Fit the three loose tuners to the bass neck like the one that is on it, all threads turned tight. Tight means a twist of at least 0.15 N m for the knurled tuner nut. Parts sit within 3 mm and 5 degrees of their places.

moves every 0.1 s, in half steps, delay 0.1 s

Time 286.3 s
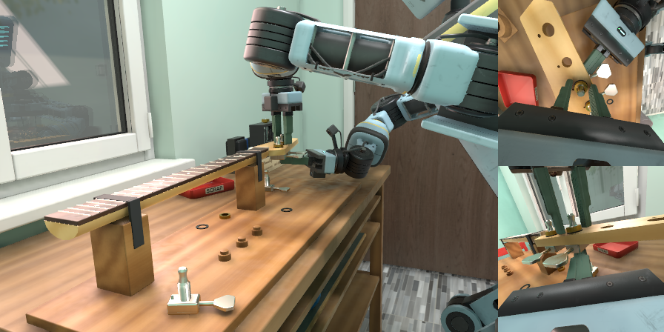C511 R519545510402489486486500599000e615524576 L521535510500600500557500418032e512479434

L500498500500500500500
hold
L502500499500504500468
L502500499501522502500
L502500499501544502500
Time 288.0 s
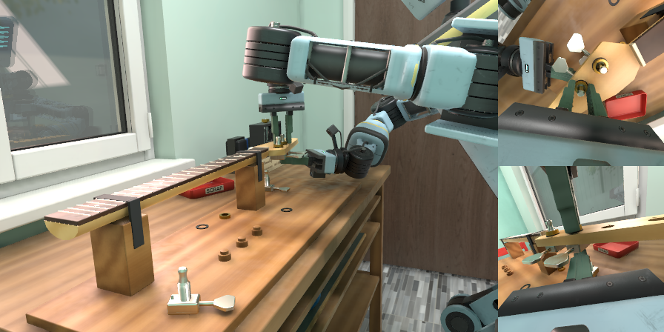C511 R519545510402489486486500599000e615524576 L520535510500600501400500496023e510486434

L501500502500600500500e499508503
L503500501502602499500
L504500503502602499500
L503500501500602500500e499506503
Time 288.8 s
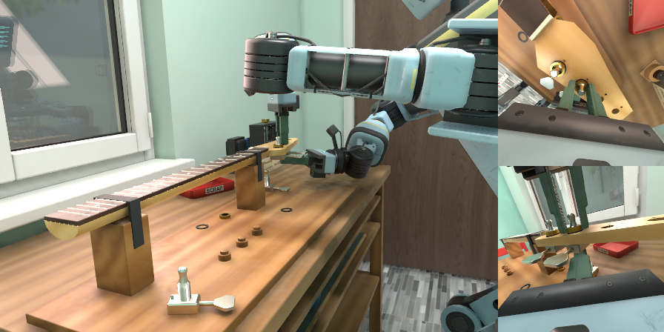C511 R519545510402489486486500599000e615524576 L520535510500600500491500600023e510490434

L501500502500562500500
L503500501500524500500
hold
hold
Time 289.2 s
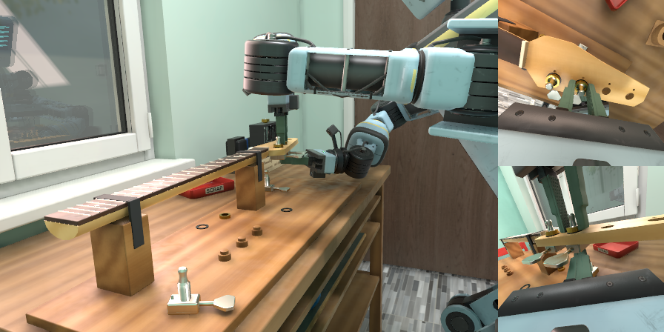C511 R519545510402489486486500599000e615524576 L520535510500600500528500596022e510490434

L503500501500514500500
L503500501500530500500
L501500502500548500500
L501500502502558499500e500498500
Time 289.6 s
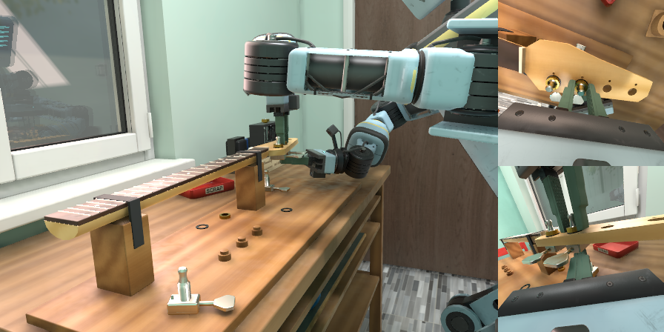C511 R519545510402489486486500599000e615524576 L520535510500600500541500591023e510491435

L501500502502542499500
hold
hold
R500506500 L503500501500500500517
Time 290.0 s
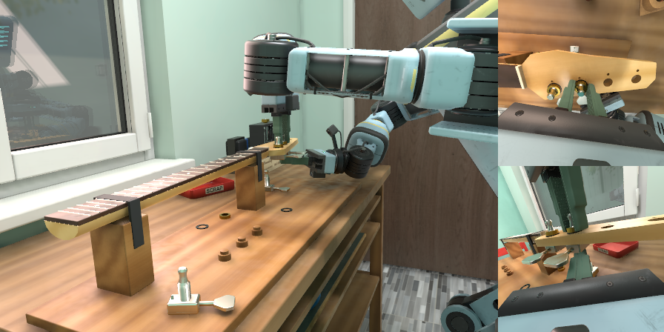C511 R519545510402489486486500599000e615524576 L520535510500600500562500579023e509491434

R502516499
R502518499
hold
hold
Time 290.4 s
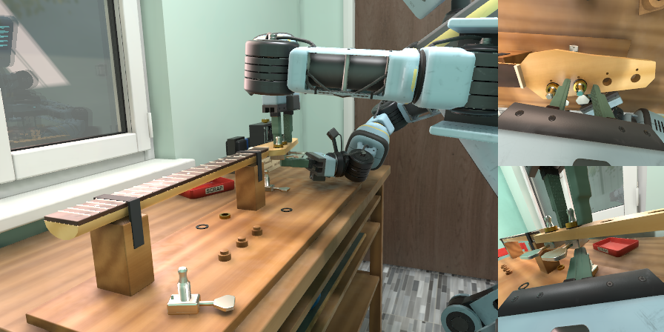C511 R519547510402487486486500599000e616526575 L521535510500600501562500579040e510491435

hold
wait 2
L500498500500500500460
hold
hold
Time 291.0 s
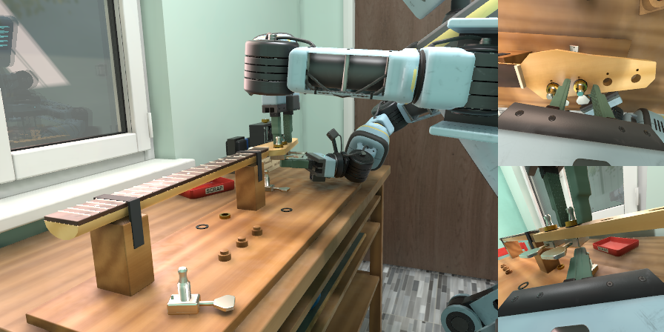C511 R519548510402487486486500599000e616526575 L521535510500600500562500579037e510491435

hold
L501500502
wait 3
L501500502500520500500
L501500502500542500500
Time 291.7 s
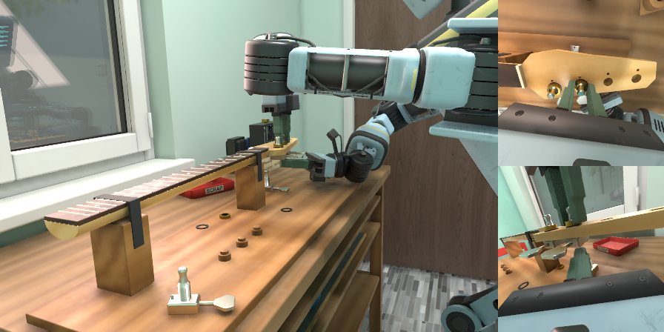C511 R519548510402488486486500599000e616526575 L520535510500600500562500579022e510491435

L501500502502566499500
L501500502502584499500
L501500502502594499500e499504498
L503500501500588500500
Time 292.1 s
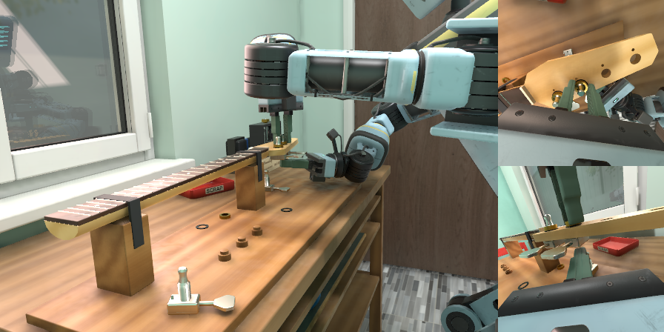C511 R519548510402488486486500599000e616526575 L520535510500600500590500544023e509492435

L503500501500554500500
hold
L502500499500506500500
hold
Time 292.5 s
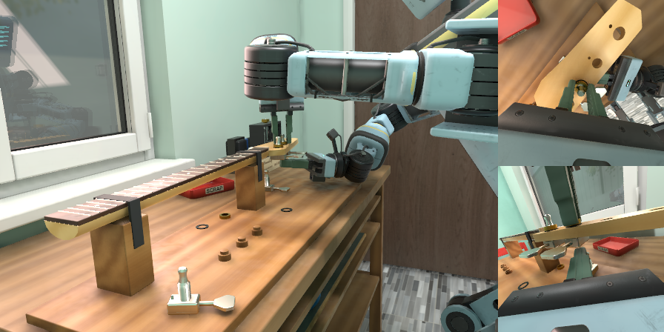C511 R519548510402488486486500599000e616526575 L520535510500600500600500504023e509493435

hold
L502500499500500500517
hold
L500500500
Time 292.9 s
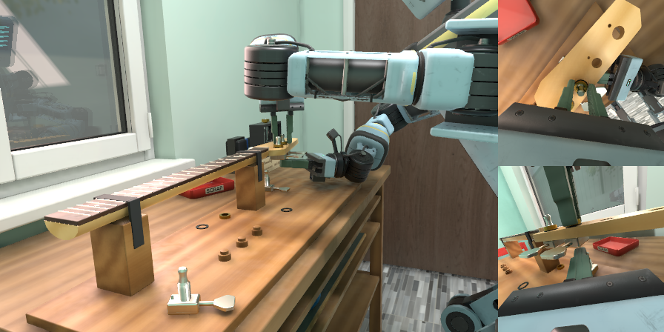C511 R519548510402487486486500599000e616526575 L520535510500600500600500503032e509493435

hold
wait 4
L498500501
hold
hold
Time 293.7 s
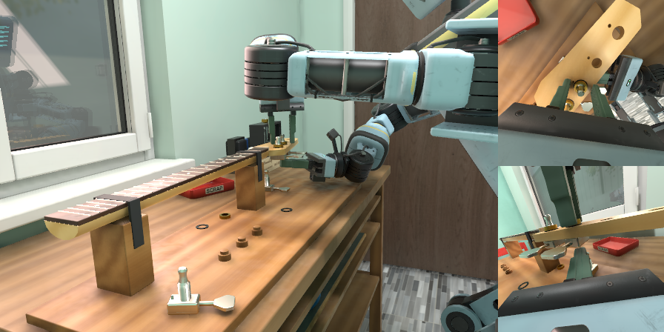C511 R519548510402487486486500599000e616526575 L520535510500600500600500503040e509493435

hold
R513500503e503494505 L500490500500500500506
R529500503 L504474498
R554500508 L516450492500494500500e502470495
R577498515 L528436479500486500500e503462487
